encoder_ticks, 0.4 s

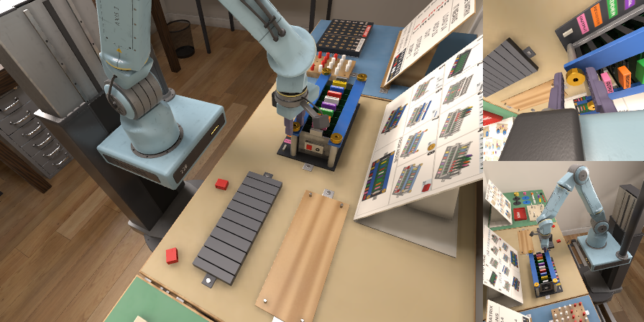R joints 9 23 23 120 -26 45 -151, 471 71 111, 1 0 -100, 30 95 0, 31. Torso joints 460. Base. Camera 632 -383 567, -37 53 -76, 88 46 -11
2147,2311,2309,3415,1752,2563,335,31,460,0,0,2048

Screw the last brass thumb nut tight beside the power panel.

2144,2312,2309,3413,1752,2565,336,0,460,0,0,2048
